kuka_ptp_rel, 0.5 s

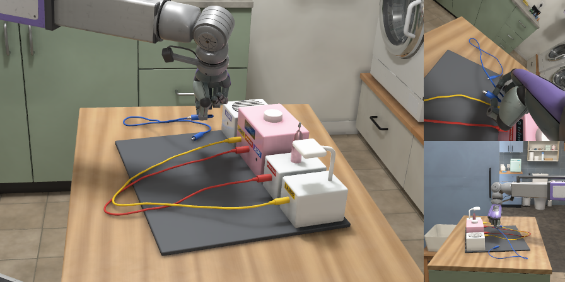R joints 22 87 189 23 -94 -108, 662 -186 98, -1 -22 -98, 8 97 -22, 0, tips 17 37 104, 21 57 103, 7 32 70, -8 28 64, -17 31 56. Torso joints 704. Base. Camera 541 -1441 675, 10 89 -44, 99 -9 4

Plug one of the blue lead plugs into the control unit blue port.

PTP_REL {A1 2.10, A2 0.00, A3 -25.1, A4 -0.76, A5 12.08, A6 27.78}
SET_thumb({thumb_x 1.4, thumb_y 0.2, thumb_z -1.0})
